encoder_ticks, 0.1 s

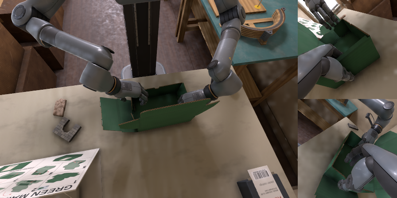R joints 32 61 -40 114 91 -66 -44, 490 -142 897, 0 -1 -100, 2 100 -1, 51, tips 17 13 123, 27 80 124, 6 81 124, -16 81 121. L joints 30 34 -34 92 78 -73 -56, 540 87 824, 0 -7 -100, 2 100 -7, 17, tips 17 -31 127, 25 -65 126, 6 -65 127, -14 -63 121. Torso joints 677. Base. Camera 827 -145 1520, -45 10 -89, 20 98 1
2412,2737,1594,3347,3086,1301,1547,51,17,13,123,27,80,124,6,81,124,-16,81,121,2386,2437,1665,3095,2938,1216,1406,17,17,-31,127,25,-65,126,6,-65,127,-14,-63,121,677,0,0,2048

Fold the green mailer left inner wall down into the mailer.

2433,2731,1594,3383,3074,1291,1581,52,16,12,123,27,81,124,6,80,124,-16,81,121,2385,2437,1666,3093,2938,1218,1405,2,19,-46,124,24,-60,124,6,-59,124,-13,-59,119,677,0,0,2048
